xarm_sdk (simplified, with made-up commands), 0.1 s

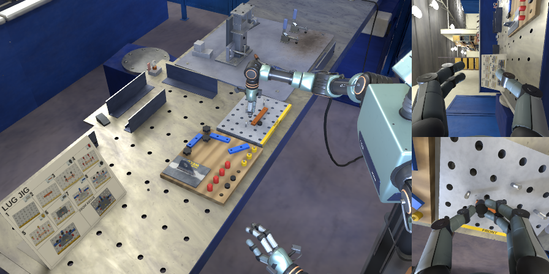R 448 -620 85, 0 0 -100, -19 -98 0, 15, tips 0 -16 145, 12 16 146, -12 15 147. L 500 199 256, 65 -76 2, 5 2 -100, 55, tips 0 37 145, 12 -35 146, -12 -35 146. Base. Camera 589 884 1283, 4 -74 -67, -100 -3 -3
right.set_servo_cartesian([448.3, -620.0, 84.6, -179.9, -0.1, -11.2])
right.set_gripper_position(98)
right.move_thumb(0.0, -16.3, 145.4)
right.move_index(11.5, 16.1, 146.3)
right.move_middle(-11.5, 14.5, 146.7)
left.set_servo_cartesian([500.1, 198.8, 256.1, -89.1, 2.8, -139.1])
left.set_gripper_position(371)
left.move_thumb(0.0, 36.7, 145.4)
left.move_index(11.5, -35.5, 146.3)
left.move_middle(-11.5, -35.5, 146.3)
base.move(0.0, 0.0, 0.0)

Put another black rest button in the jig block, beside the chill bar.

right.set_servo_cartesian([443.9, -637.7, 57.1, -180.3, -0.2, -10.2])
right.set_gripper_position(2)
right.move_thumb(0.0, -4.9, 141.1)
right.move_index(11.5, 6.2, 142.5)
right.move_middle(-11.5, 4.6, 142.7)
left.set_servo_cartesian([500.3, 198.9, 255.9, -89.1, 2.8, -139.1])
left.set_gripper_position(374)
left.move_index(11.5, -35.8, 146.3)
left.move_middle(-11.5, -35.8, 146.3)
base.move(-0.1, 0.1, 0.0)
